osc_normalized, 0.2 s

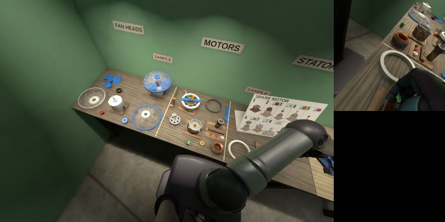R 357 -407 78, -18 0 -98, -2 100 0, 12, tips 17 29 124, 15 67 125, 7 45 62, -10 43 56, -22 41 51. Base. Camera 6 174 873, 49 18 -85, 33 -94 0

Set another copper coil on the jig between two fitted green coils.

[0.000, 0.000, 0.000, 0.000, 0.000, 0.000, 0.70, 0.000, 0.000, 0.000, 0.000, 0.000, 0.000, 0.000, 0.000, 0.000, 0.000, 0.000, 0.000, 0.000, 0.000, 0.000, 0.000, 0.000, 0.000]
